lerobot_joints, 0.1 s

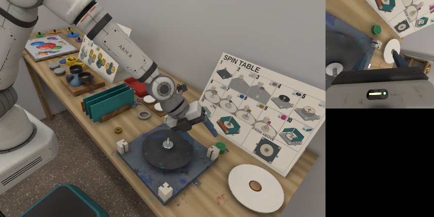R joints 58 31 105 -30 5 -52, 408 -567 970, 31 -56 -77, 28 -72 64, 76. Torso joints 490. Base. Camera -61 -725 1443, 66 44 -61, 58 -81 4
{"j1.pos": 57.7, "j2.pos": 31.2, "j3.pos": 105.0, "j4.pos": -29.8, "j5.pos": 4.8, "j6.pos": -52.0, "grip.pos": 69, "t1.pos": 490.2, "forward.pos": 0.0, "left.pos": 0.0, "turn_left.pos": 0.0}

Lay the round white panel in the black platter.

{"j1.pos": 63.6, "j2.pos": 33.8, "j3.pos": 105.6, "j4.pos": -44.4, "j5.pos": -8.7, "j6.pos": -47.1, "grip.pos": 69, "t1.pos": 490.2, "forward.pos": 0.1, "left.pos": 0.0, "turn_left.pos": 0.0}
